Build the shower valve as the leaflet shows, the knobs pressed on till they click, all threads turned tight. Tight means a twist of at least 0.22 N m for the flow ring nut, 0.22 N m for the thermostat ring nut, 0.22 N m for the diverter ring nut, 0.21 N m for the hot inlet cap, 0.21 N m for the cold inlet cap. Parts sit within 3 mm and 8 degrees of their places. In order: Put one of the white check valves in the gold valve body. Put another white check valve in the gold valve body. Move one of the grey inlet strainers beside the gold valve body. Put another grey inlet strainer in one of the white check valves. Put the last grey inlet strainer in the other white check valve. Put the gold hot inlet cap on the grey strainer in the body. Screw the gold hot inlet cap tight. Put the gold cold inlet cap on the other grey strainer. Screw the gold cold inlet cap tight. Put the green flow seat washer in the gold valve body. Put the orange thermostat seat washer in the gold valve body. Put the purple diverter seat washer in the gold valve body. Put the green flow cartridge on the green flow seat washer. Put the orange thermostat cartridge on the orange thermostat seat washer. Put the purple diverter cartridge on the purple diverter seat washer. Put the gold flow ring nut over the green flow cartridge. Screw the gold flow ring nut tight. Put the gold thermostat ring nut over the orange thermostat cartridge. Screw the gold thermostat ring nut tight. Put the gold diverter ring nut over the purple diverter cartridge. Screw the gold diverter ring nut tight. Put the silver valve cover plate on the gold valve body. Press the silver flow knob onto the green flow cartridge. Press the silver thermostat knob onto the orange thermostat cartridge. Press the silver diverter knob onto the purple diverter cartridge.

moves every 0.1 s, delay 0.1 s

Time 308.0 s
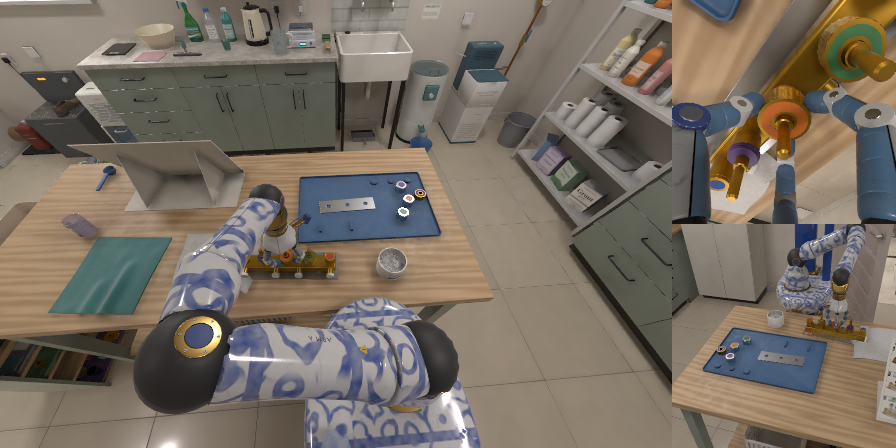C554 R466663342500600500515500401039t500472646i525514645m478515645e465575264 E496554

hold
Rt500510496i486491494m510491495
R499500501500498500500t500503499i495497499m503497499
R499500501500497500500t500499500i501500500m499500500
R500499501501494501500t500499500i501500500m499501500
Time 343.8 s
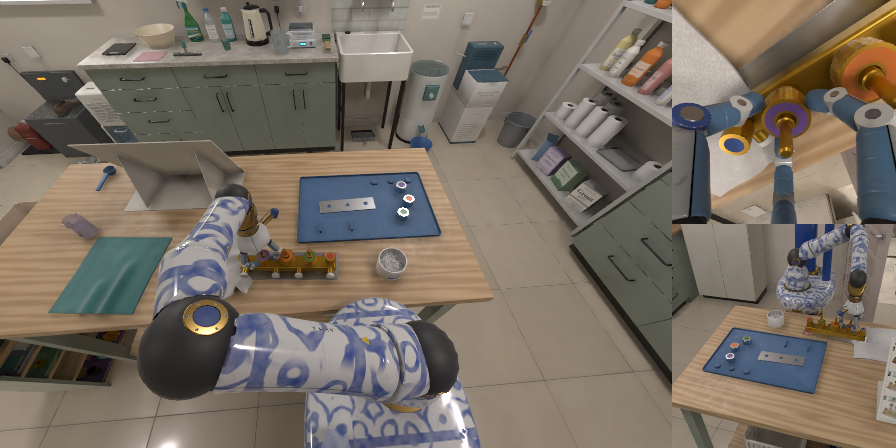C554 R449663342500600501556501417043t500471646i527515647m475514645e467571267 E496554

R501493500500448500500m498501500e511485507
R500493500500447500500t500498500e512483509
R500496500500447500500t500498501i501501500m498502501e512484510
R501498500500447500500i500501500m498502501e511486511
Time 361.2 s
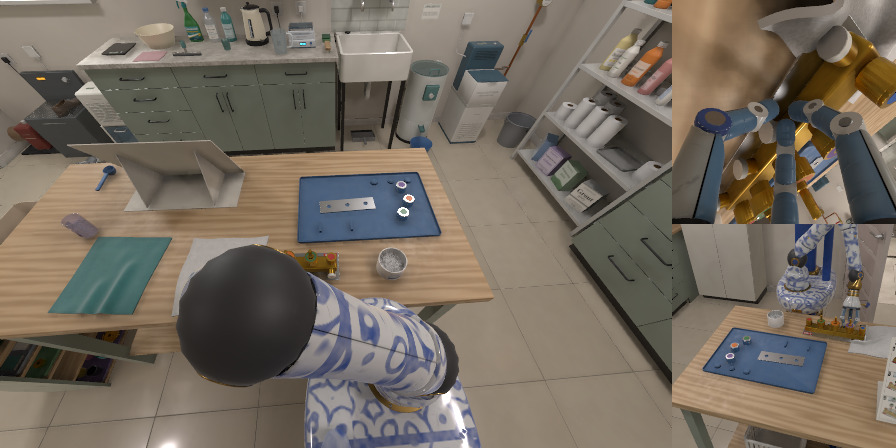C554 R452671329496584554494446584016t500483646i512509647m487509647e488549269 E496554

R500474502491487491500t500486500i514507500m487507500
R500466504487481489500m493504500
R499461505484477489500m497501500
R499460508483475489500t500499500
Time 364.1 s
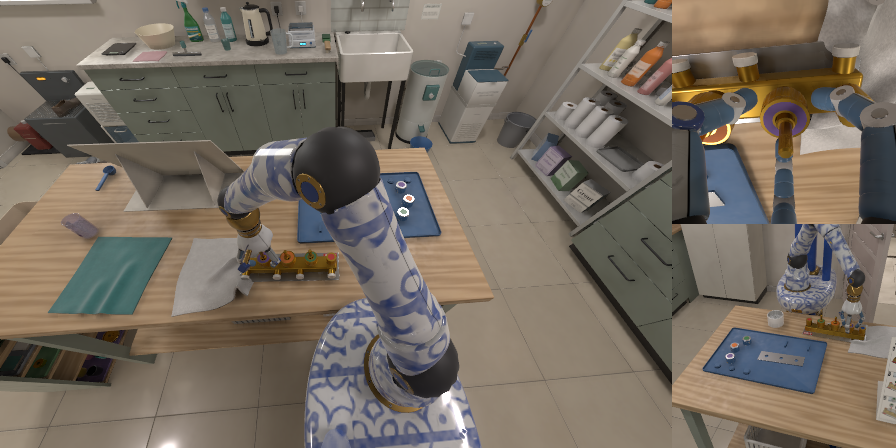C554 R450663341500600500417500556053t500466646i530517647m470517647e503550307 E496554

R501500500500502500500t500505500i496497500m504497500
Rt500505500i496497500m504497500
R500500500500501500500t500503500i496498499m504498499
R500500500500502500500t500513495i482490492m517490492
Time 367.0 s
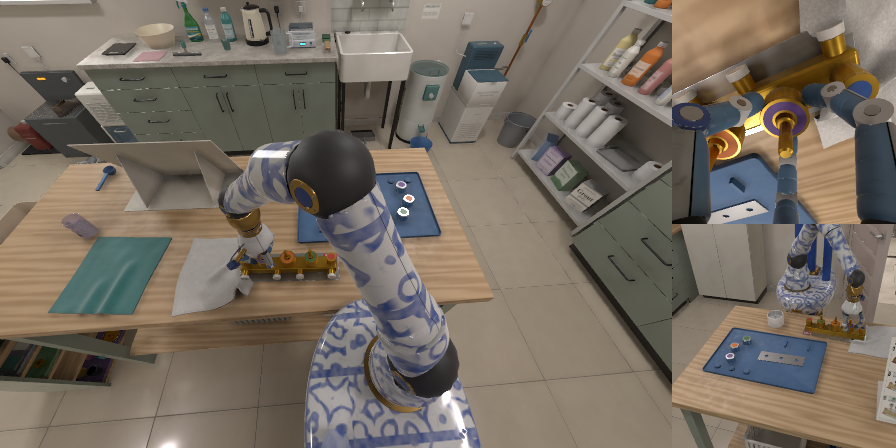C554 R450663341500600500439500579041t500472646i529509646m480517645e502549305 E496554

R500482500
R497478500500499500500
R484484499500491500500t500498500i500503500m496500501
R470492499500483500500i499504500m495499501
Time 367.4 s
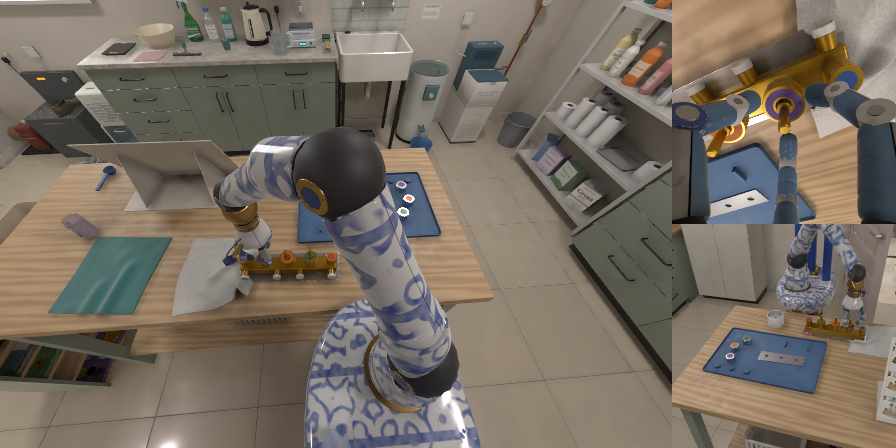C554 R449655341500600500437500578047t500469646i531511646m477519645e503548303 E496554

R468499499500482500500t500498500i499505500m495499501
R474503499500485500500t500499501
R484506499500489501500t500499501m498500501
R492508500500493501500
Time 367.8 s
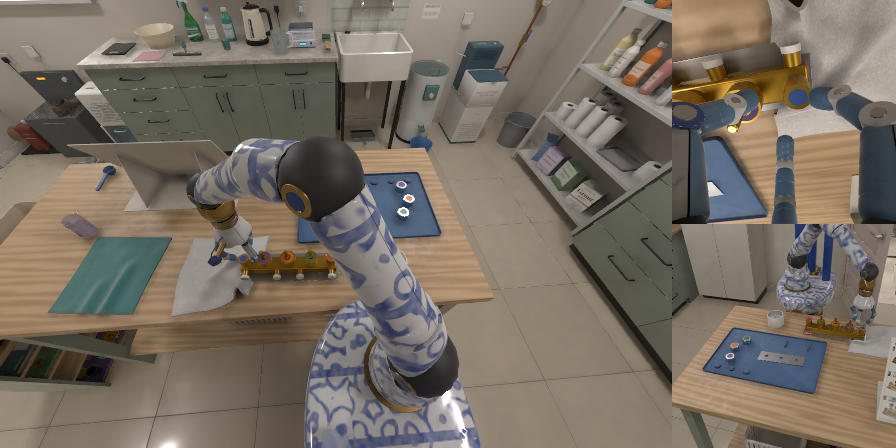C554 R436655341500600499420501560051t500466646i530516646m472518646e497553306 E496554

R497505500
R499502499500499500500
hold
hold
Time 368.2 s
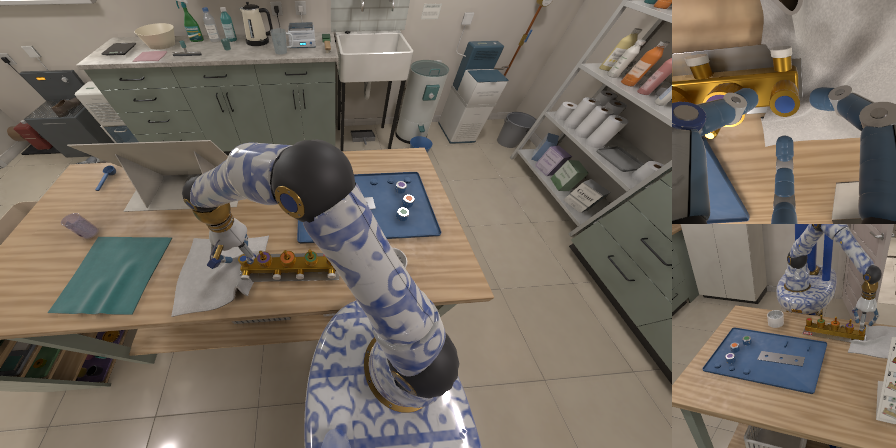C554 R435657341500600499417500556052t500466647i530516646m471518647e496554307 E496554

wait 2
R501503501
R500508501
R500512500
R500513500
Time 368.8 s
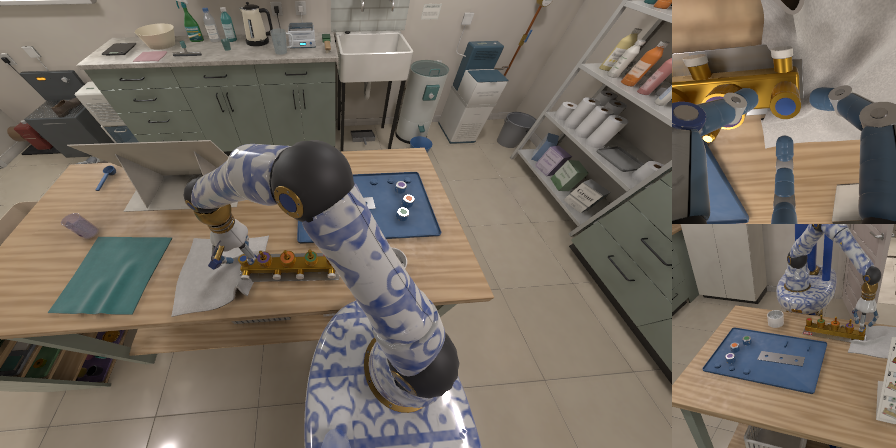C554 R435659341500600499417500556052t500466647i530516646m471518647e496554307 E496554

R500511500
R500508500
R500505500
R500503500
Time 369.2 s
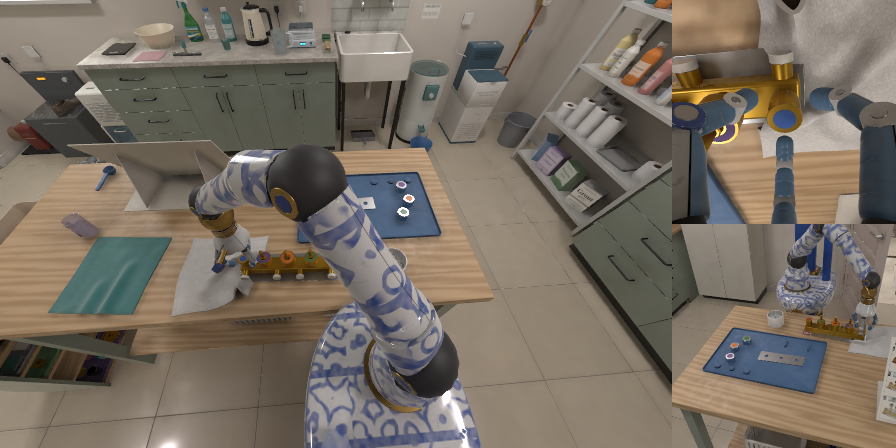C554 R435664341500600499417500556052t500466647i530516646m471518647e494556308 E496554

hold
hold
R501500500
hold
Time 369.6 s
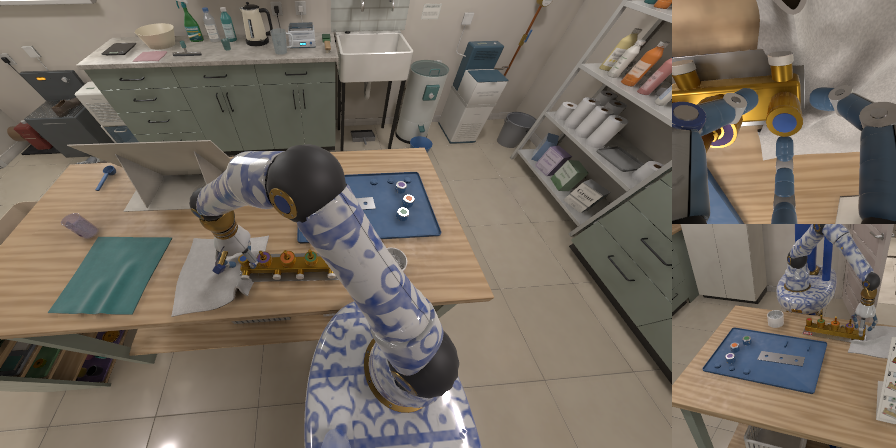C554 R435665341500600499417500556052t500466647i530516646m471518647e494557309 E496554

Rt500503500i498500501m503498500
Rt500509500i493497501m507495500
R500500500500501500500t500512500i490495500m511493500
R500500500500502500500t500503499i497498499m502498499
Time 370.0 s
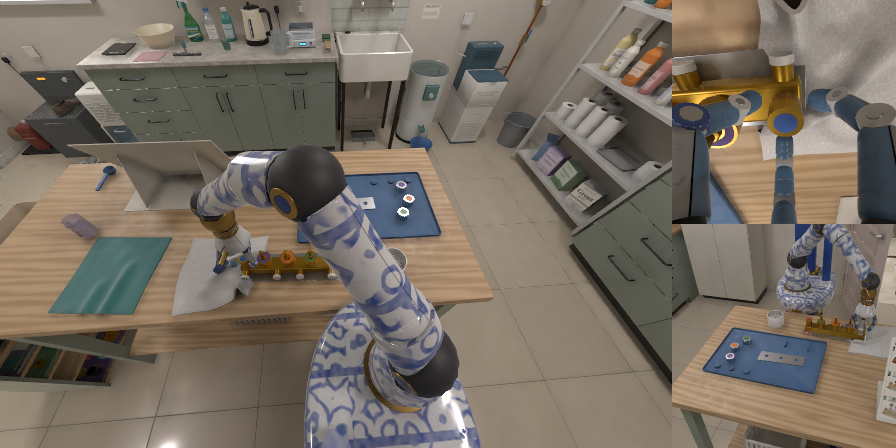C554 R435665341500600499417500556038t500474647i524514647m477514647e494557309 E496554

Rt500510496i487492494m513492494
R500499500501501500500t500503500i498499500m503498500
R500499500500501500500i501501501
R500500500500502500500t500507497i488494495m509495496
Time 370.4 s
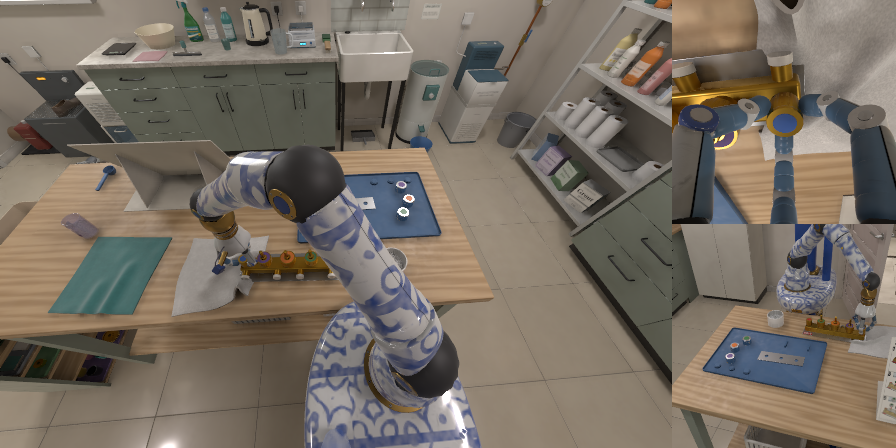C554 R435665341500600500418500558028t500478646i521512646m482510646e494556308 E496554

R500500500500502500500t500517491i476486486m521488486
R500500500500503500500t500515492i479488488m518489488
R500499500500505500500t500516492i478487487m519489488
R500499500500506500500t500519490i474486483m522487485
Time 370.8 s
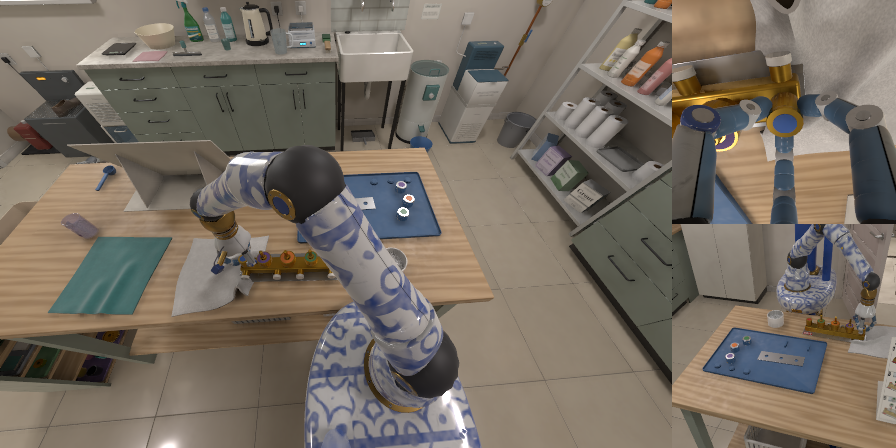C554 R435665341500600500421500561024t500480645i520510645m484510645e494557308 E496554

R500499500500506500500t500522487i469484479m526484481
R500499500500504500500t500525485i466483476m528482478
Ri466484475
Rt500525484i465484474m528481477
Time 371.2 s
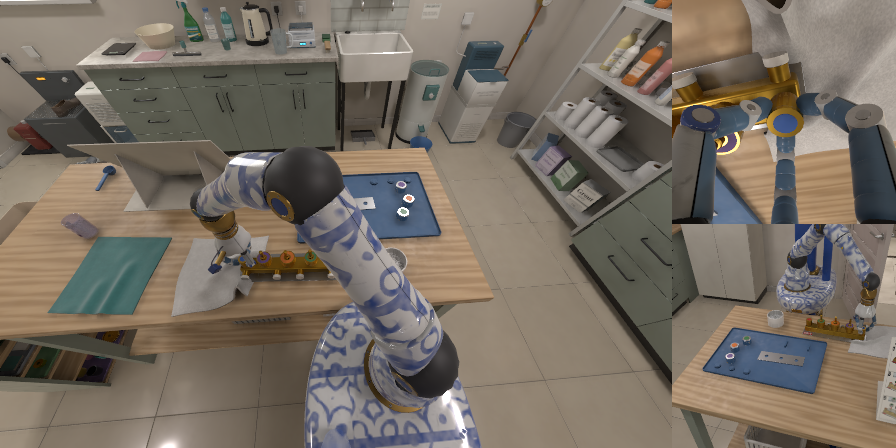C554 R435665341500600499425500566024t500480645i520509645m486511644e493557308 E496554

Rm527480477
R500499500500503500500i464484474
R500499500500512500500t500527483i463483472m529479475
R500499500500519500500i462483471
R499499500500514500500m528478475
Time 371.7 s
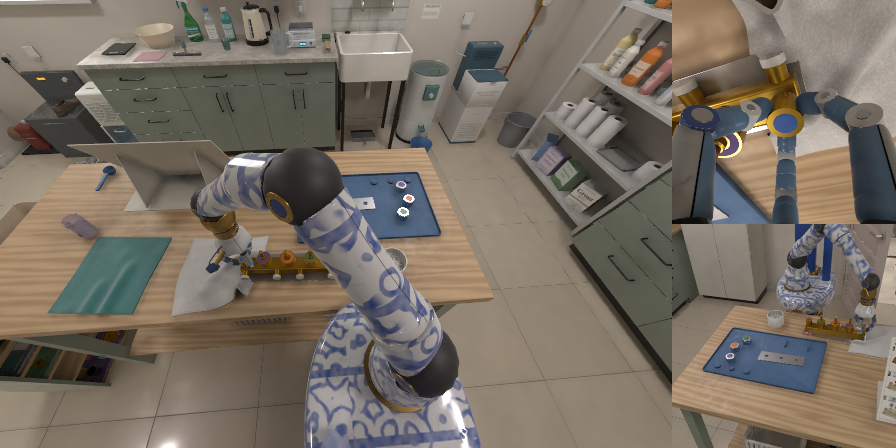C554 R435665341500600499433500574024t500480644i521507645m487512644e493556307 E496554

R499499500501506500500i459487471m526476476
hold
Ri458489471m525474476
R499498500500502500500
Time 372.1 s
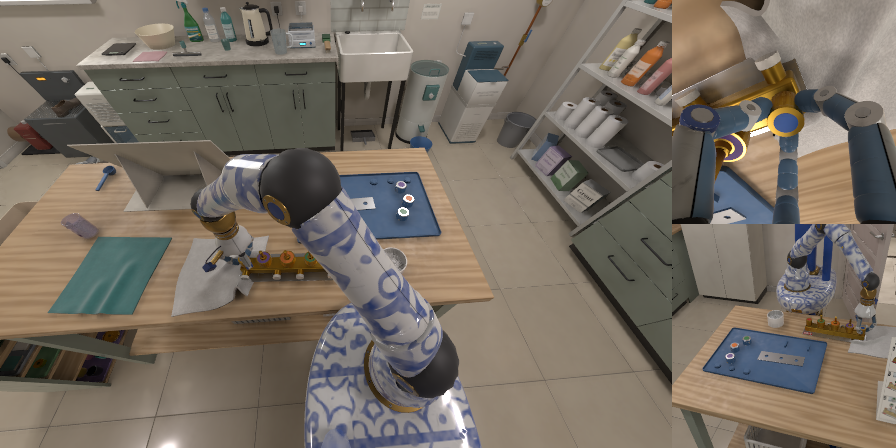C554 R435665341500600500439500579024t500480644i522506645m488512644e492556306 E496554

R499498500500506500500
R499499500500510500500t501528482i457490470m524473476
hold
hold
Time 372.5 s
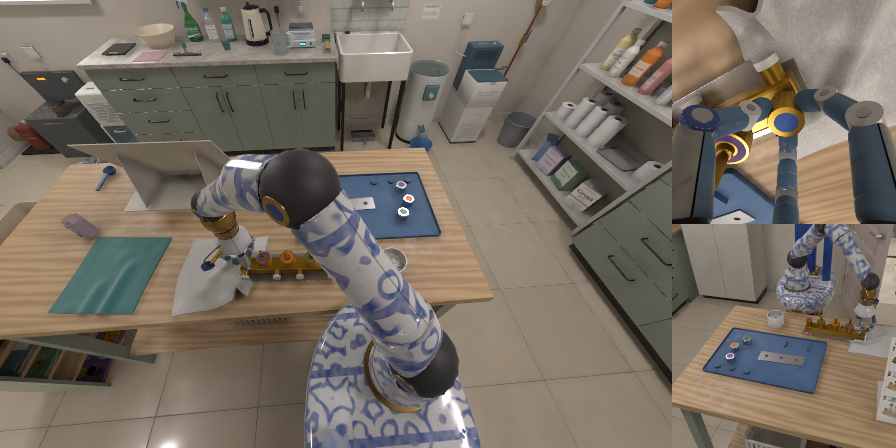C554 R435665341500600500445500584023t500481644i522507645m485508644e492556306 E496554

R498499500500502500500t501527483i456491470m527479477
Rt501527483i456490469
R499499500500504500500
R499499500500513500500t501528482i462481469m527480477
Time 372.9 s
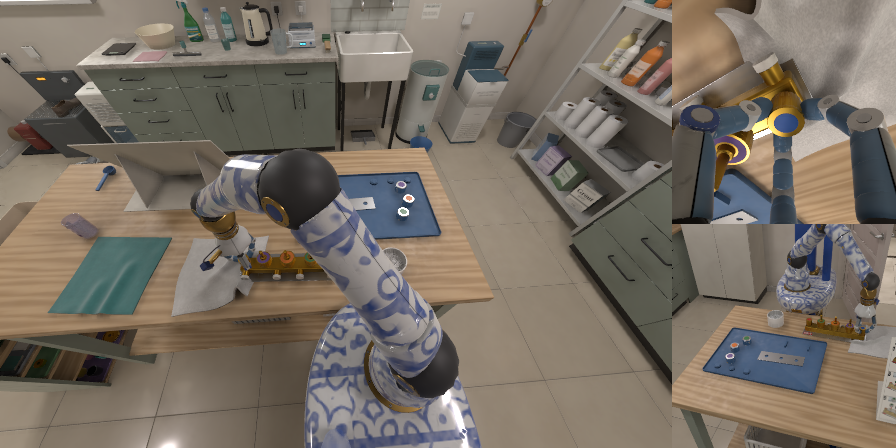C554 R435665341500600500447500585023t500480644i517514645m485507644e492556306 E496554

R499499500500521500500
R499499501500516500500
R499499501500507500500
hold
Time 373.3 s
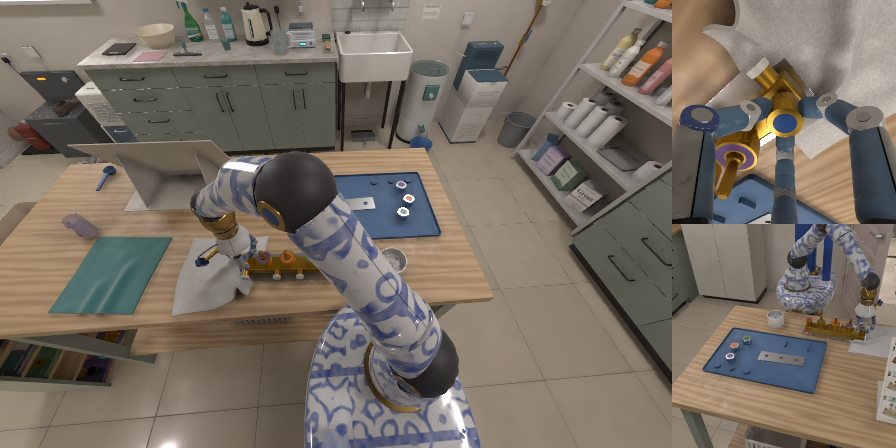C554 R435665341500600500465500593023t500480644i518512645m486510644e491556305 E496554

hold
R499499500500513500500
R499499500500523500500
R499499500500517500500t501529482i470476473m524477478
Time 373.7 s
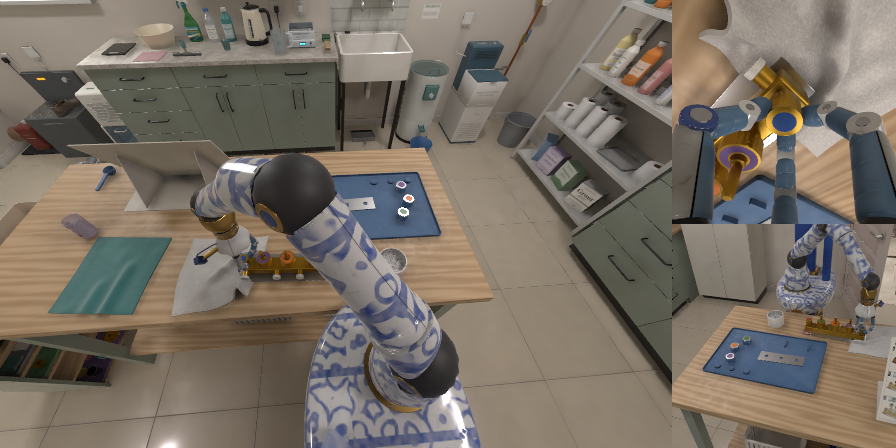C554 R436665341500600500476501597019t500479645i501517638m489509643e490556304 E496554

R495498499501506501500t501529482i493478490m521484483
Rt500521489i502485501m524498486
R496499500t500517492i506488505m520502491
Rt500512494i510490507m514505495
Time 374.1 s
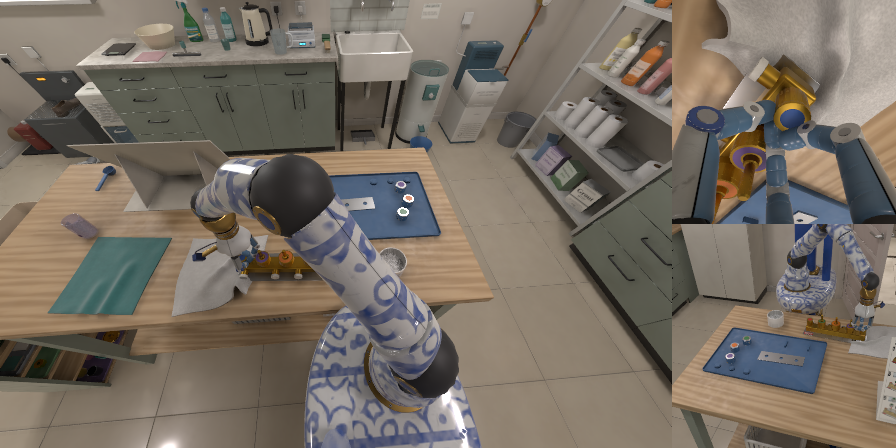C554 R436665341500600500484500599011t500485644i490510631m490496640e490556303 E496554

Rt500506496i504497502m506500497
R496501500500500501500t500500499i500500499m500499499
Rt500500499i501500499m499500499
R497501500500499500500t500500499i502501500m499501499
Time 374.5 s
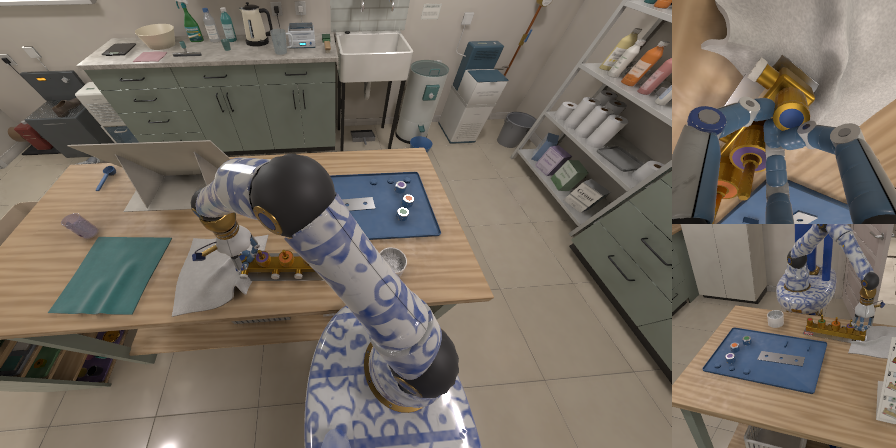C554 R435665341500600500485500599014t500483645i489510631m488496641e490556303 E496554

Rt500500499i503501501m500502499
Rt500499499i506501503m499503500
Rt500491500i521507511m490510503
Rt500488501i534507516m487516505
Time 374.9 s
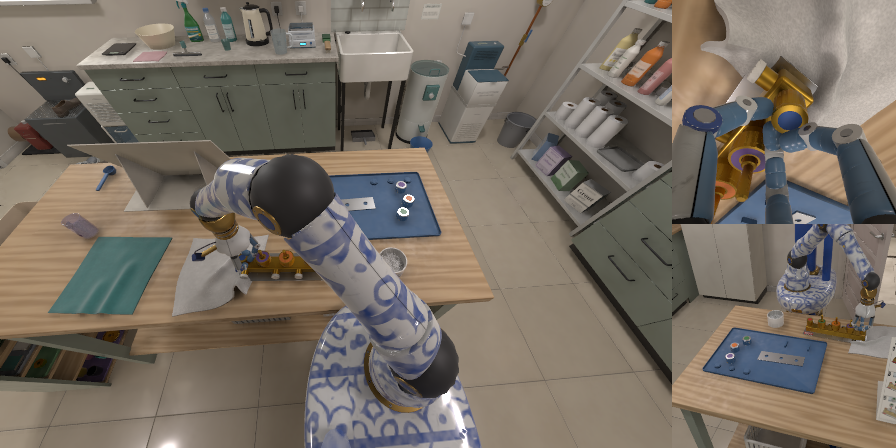C554 R435665341500600500484500599017t500481644i489511629m486497641e490556303 E496554

Rt500471504i543505519m494516506
R497502498500499500500t500464502i535503516m497509504
R496504497499498500500t500473500i529501513m499504501
R495505497499497500500
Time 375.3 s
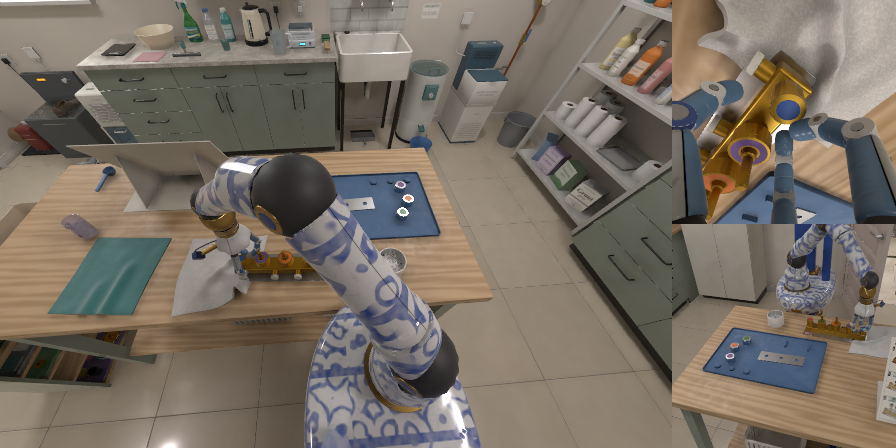C554 R435663342499600501484499599050t500443647i500514635m477514647e490555303 E496554

Rt500499499
R496505496500497500500t500507500
R496502496t500512500
R496498496t500513500
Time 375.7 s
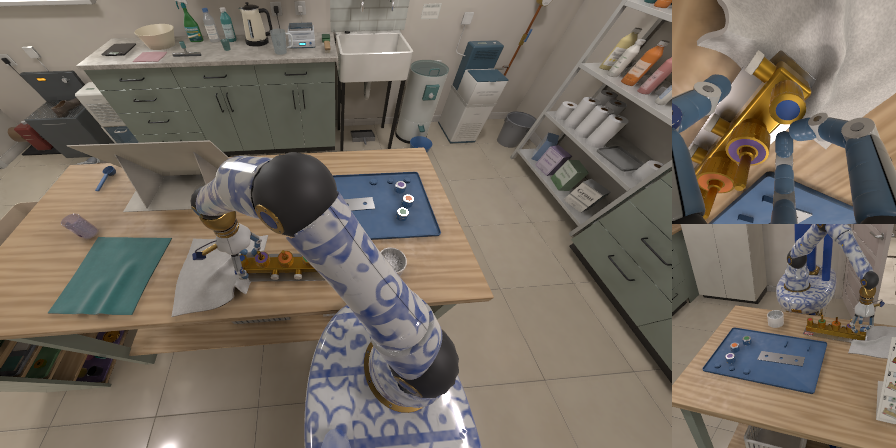C554 R435663342499600501482499598049t500447647i502516637m476514646e491555303 E496554

R496492496t500512500
R499484498499499499500t500512500
R501480500499500500500t500512500
R501481500500502500500t500510500i499499500
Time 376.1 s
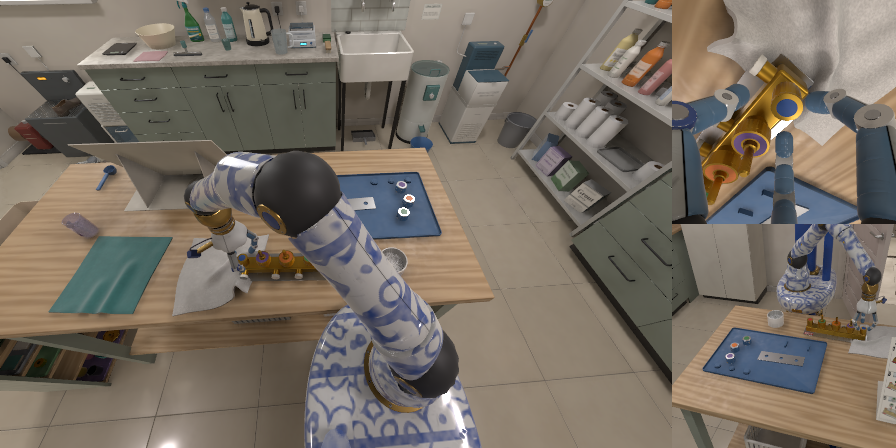C554 R435658341499600500481500598049t500460647i526515646m476514646e492554302 E496554

R501485500t500510497i486492495m512493495
R500489500500501499500t500501500i501500500m498501500
Rt500501501i504502501
R500499500
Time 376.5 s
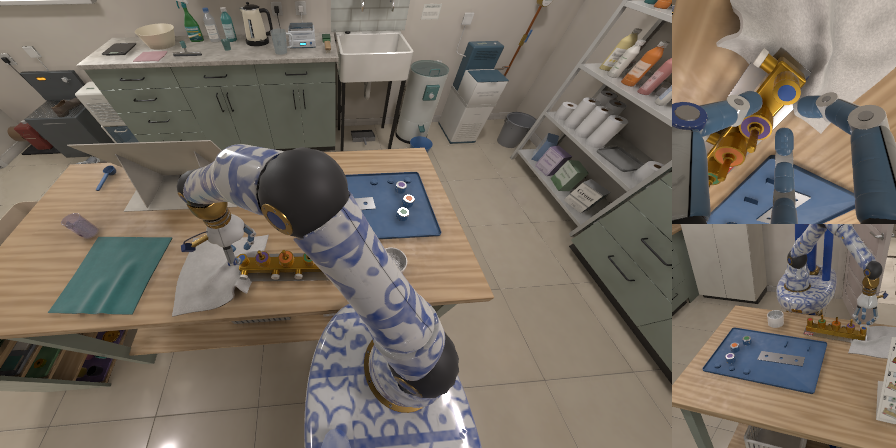C554 R435652341500600500483500599040t500468646i523513646m478513646e494552300 E496554

hold
Rt500501500
R500499500
R501496501
R502493501
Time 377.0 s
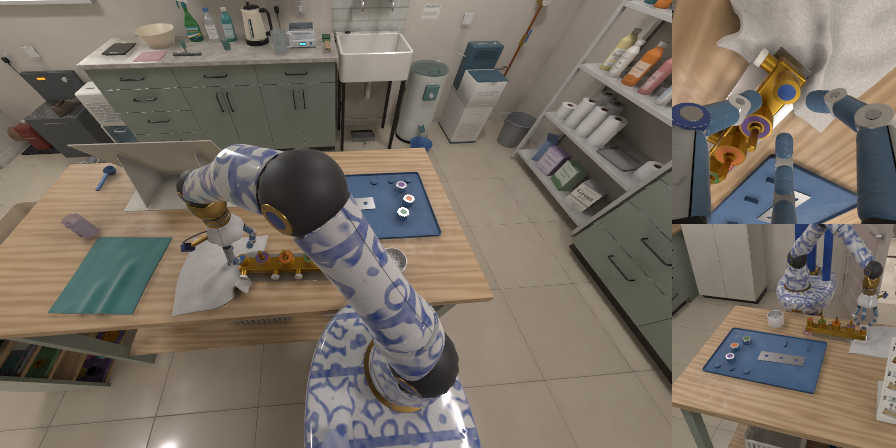C554 R435652341500600500483500599044t500470647i526515646m474515646e495551300 E496554

R507492505
R512492510
R515494512
R516497513
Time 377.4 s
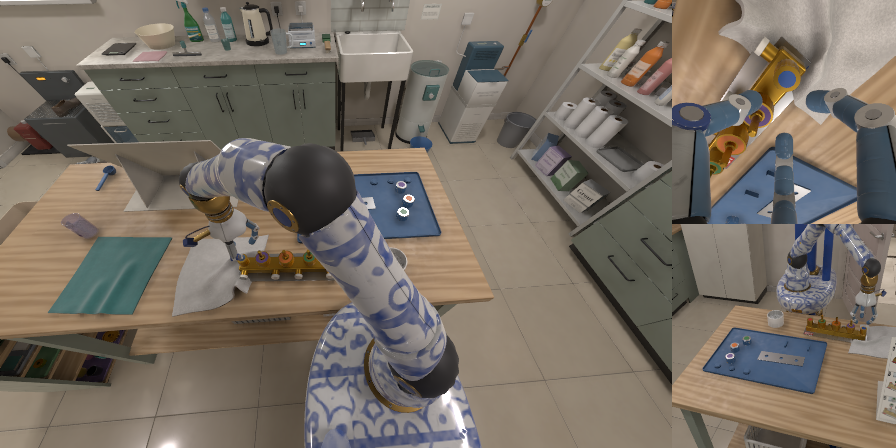C554 R439649344500600500483500599044t500470647i526515646m474515646e498549301 E496554

R513499510
R509500507
hold
R501500501
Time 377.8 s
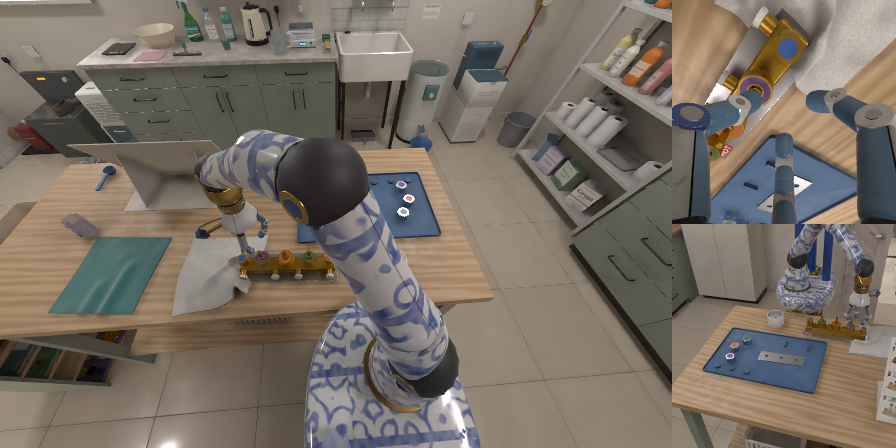C554 R444648348500600500483500599044t500470647i526515646m474515646e500549302 E496554

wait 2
Rt500498501i502501501m498501501
Rt500487504i511507504m488507504
Rt500470504i527516504m472516504
Rt500457500i537522500m462521500
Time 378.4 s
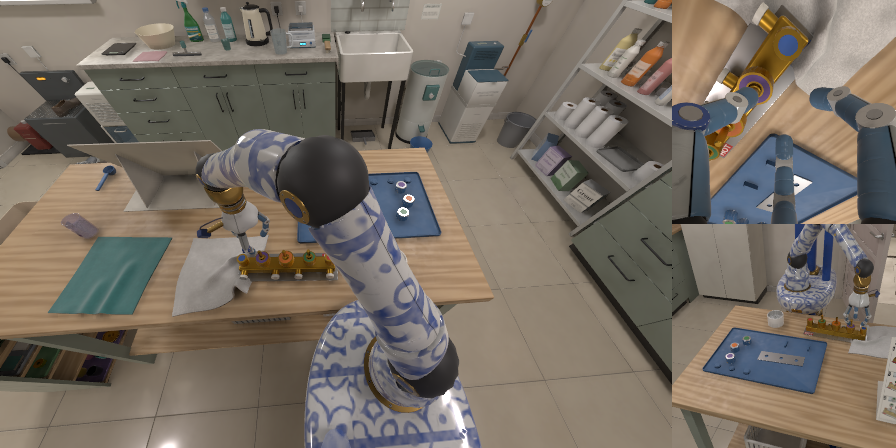C554 R444648348500600500483500599060t500462650i533519649m467519649e500549302 E496554

Rt500461495i533519496m467519496
Rt500479495
Rt500492497i509505497
hold
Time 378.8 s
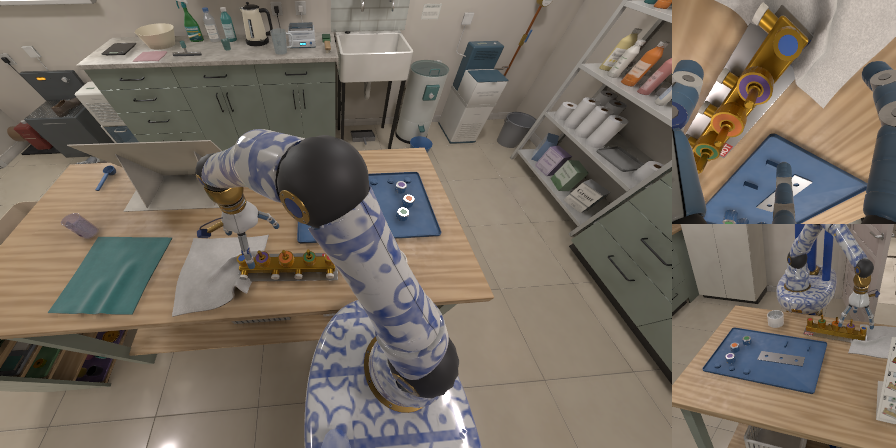C554 R444648348500600500483500599142t500419647i569541647m430540647e500549302 E496554

hold
hold
R502499502t500510500i496497500m504497500
R504499505500498500500t500513500i491494500m509495500
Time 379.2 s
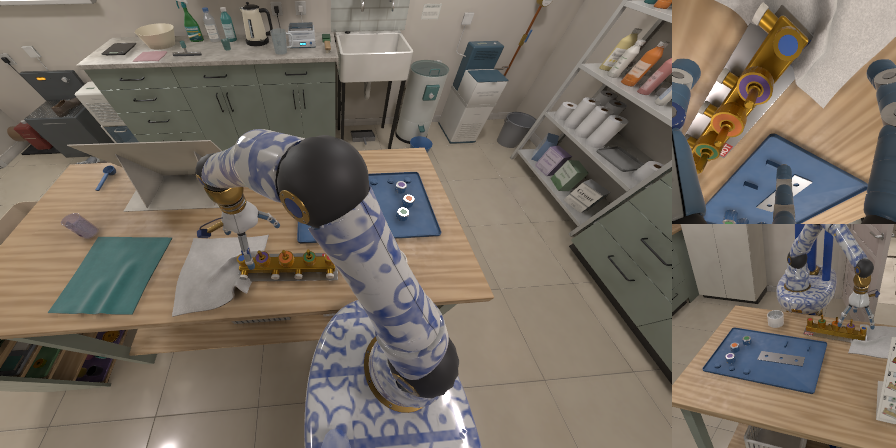C554 R444648348500600500483500599142t500419646i570541647m430541647e500549302 E496554

R507500509500497500500t500512500i490494500m510494500
R510500512500496500500t500508500i491495500m509495500
R513500515499494500500t500505500i491495500m509495500
R515500518499492500500t500504500i491495500m509495500
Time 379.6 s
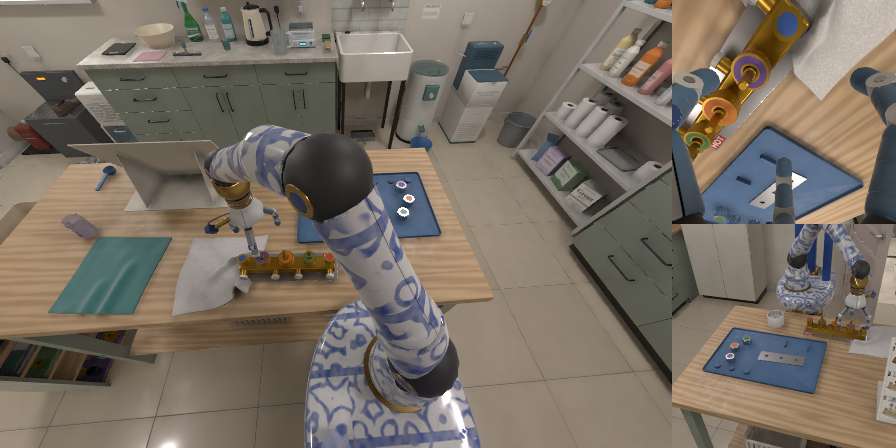C554 R448648353500600500476500597115t500435647i557533647m443533647e502549304 E496554

R516500520500492500500t500505500i491495500m509495500
R517500520500492499500t500506500i491495500m509494500
R517500519500492499500t500507500i491495500m510494500
R516500520500492500500t500508500i490494500m510494500
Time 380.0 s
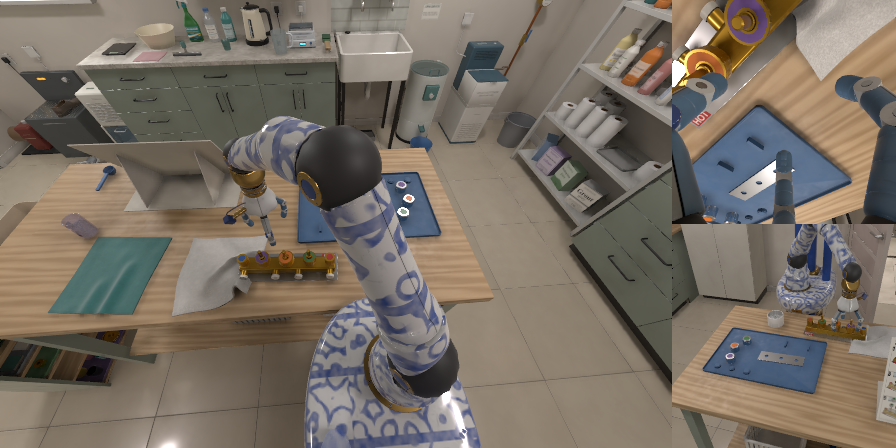C554 R455648361501600499466501594097t500440647i547527647m453527647e504550308 E496554

R517500520500492500500t500508500i490494497m510494497
R517501520500492499500t500508500i490494493m510494492
R517501520500492499500t500508500i490494489m510494489
R517501520500493500500t500509497i490494489m510494489
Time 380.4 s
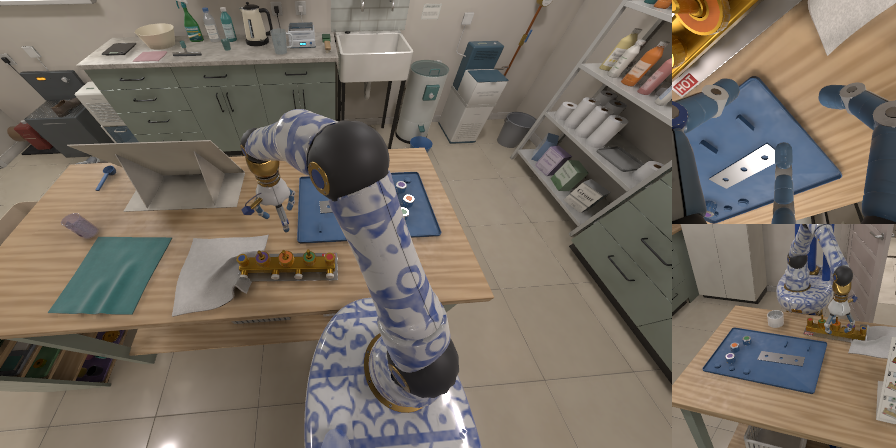C554 R463649371502600499453502588066t500452647i533519640m468518640e507552313 E496554

R517501520500493500500t500511492i491495492m509495493
R516501520500492500500t500512488i497498496m503499496
R516501520500492499500t500512489i498499499m502499499
R516501520500492499500t500510494i498499500m502499500
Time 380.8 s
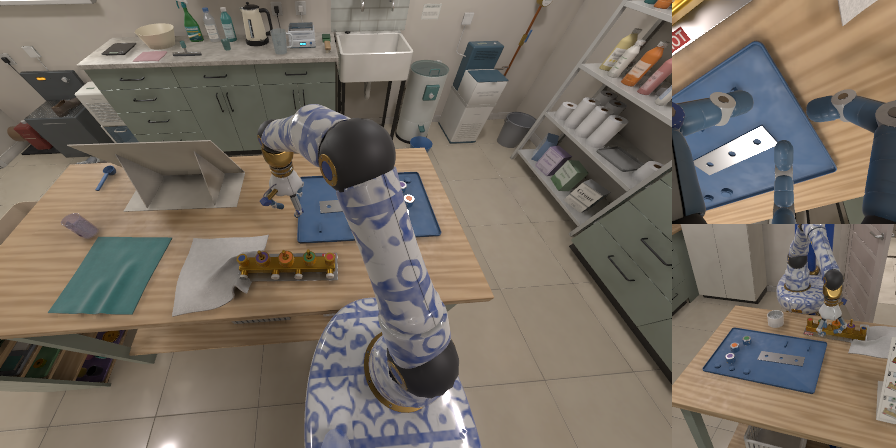C554 R470649379502600499444502583046t500465637i525515633m475514633e510553317 E496554

R516502520500492500500t500507501i492496497m508495497
R517503519500492500500t500493505i499499500m501499500
R517503519500492500500t500497500
R517504520500492499500t500500496
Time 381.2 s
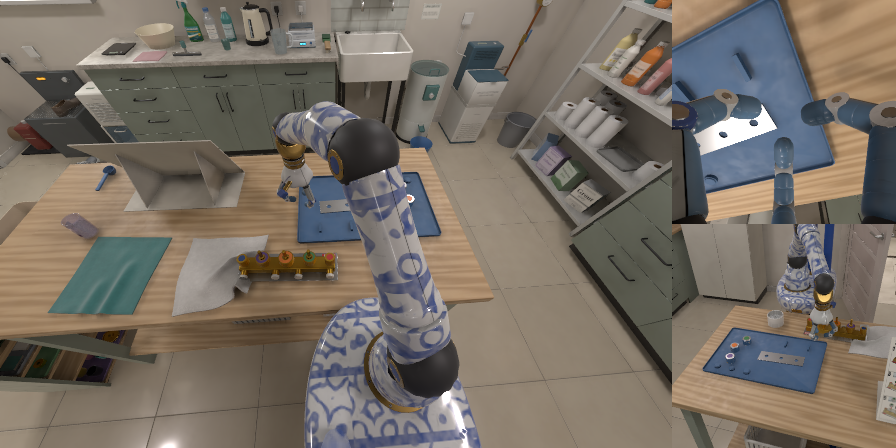C554 R477650387503600498434503575038t500468637i522512632m479512632e512556322 E496554

R516506520500492499500t500505496
R515507519499493500500
R516507518500493500500t500502499
R516509518500492500500t500501500
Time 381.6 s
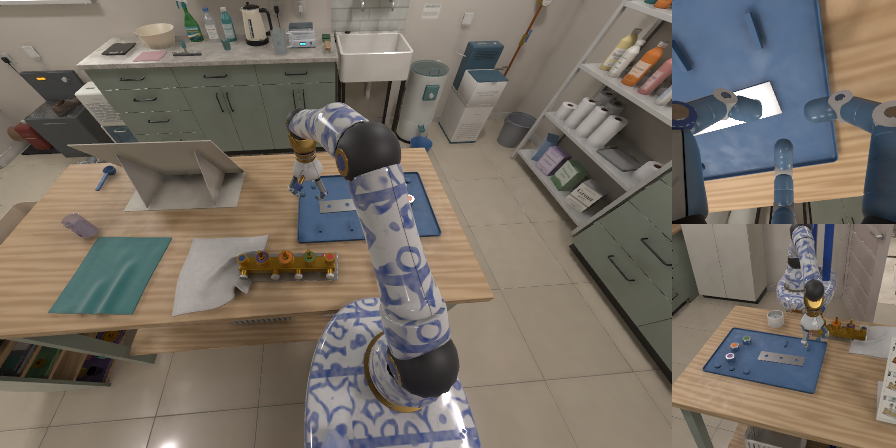C554 R486653397504600497424505565038t500472633i524513633m477513633e516562330 E496554

R514513517500492500500t500501500
R513516516500492500500
R510519512500492499500
R508521509500492499500
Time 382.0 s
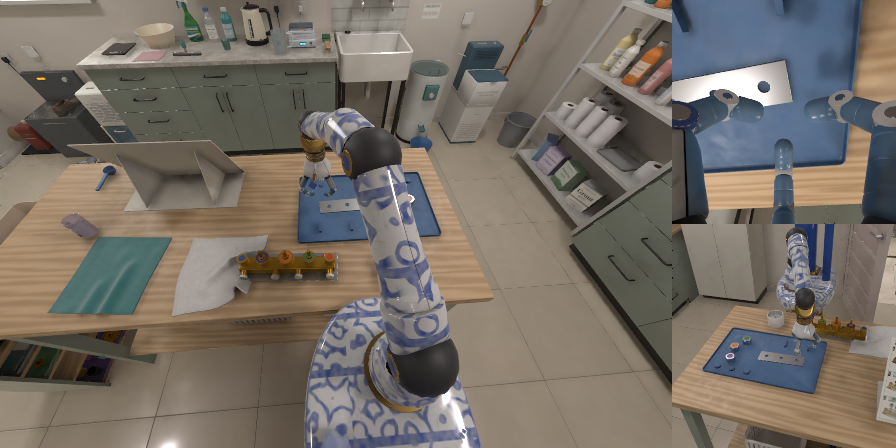C554 R491659403504600497418505556038t500473633i524513633m477513633e517567334 E496554

R504519506500494500500
R502516503500495500500
R501511500500496500500
R500507500
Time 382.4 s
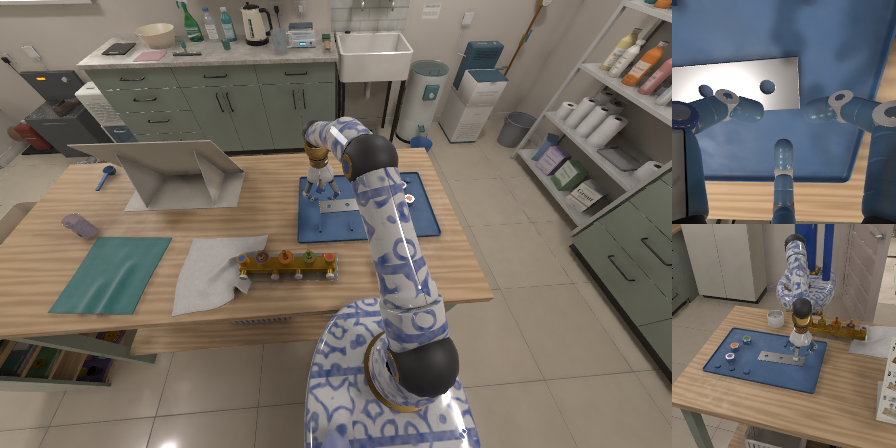C554 R493667406505600496413506548038t500473633i524513633m477513633e518573338 E496554

hold
R500501500
hold
hold
R500504500500499500500
